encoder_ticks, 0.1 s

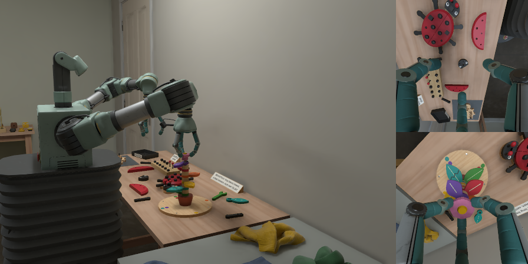R joints 117 32 -104 104 -100 103 -170, 465 -136 229, 0 0 -100, 89 45 0, 34, tips 0 -25 145, 22 12 145, -23 13 146. L joints 118 44 -96 112 -106 116 -117, 426 202 266, 0 0 -100, -84 -55 0, 81, tips 0 48 147, 42 -24 146, -42 -24 147. Torso joints 316. Base. Camera -71 -1409 549, 42 89 -17, 91 -42 1
3376,2413,863,3236,910,3216,113,34,0,-25,145,22,12,145,-23,13,146,3387,2547,957,3326,845,3373,713,81,0,48,147,42,-24,146,-42,-24,147,316,0,0,2048

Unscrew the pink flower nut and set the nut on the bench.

3377,2413,862,3235,911,3218,111,19,0,-14,140,4,3,136,-4,4,137,3387,2547,957,3326,845,3372,713,81,0,48,147,42,-24,147,-43,-24,147,315,0,0,2048
